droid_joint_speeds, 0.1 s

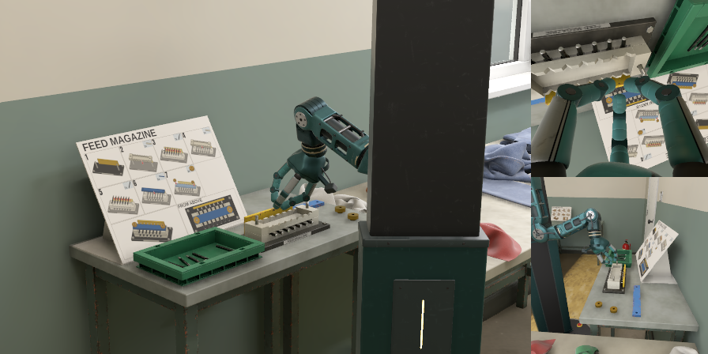R joints -50 -4 119 -17 -107 -57, 297 276 102, 11 56 -82, -31 80 51, 14, tips 0 -15 153, 13 8 153, -13 7 152. Torso joints 836. Base. Camera -1674 256 707, 96 3 -27, 3 -100 0

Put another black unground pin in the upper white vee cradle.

[-0.41, -0.05, -0.08, 0.74, -0.14, 2.34, 0.91, 0.000, 0.000, 0.000, 0.000, 0.000, 0.000, 0.000, 0.000, 0.000, 0.000, 0.000, 0.000, 0.00]
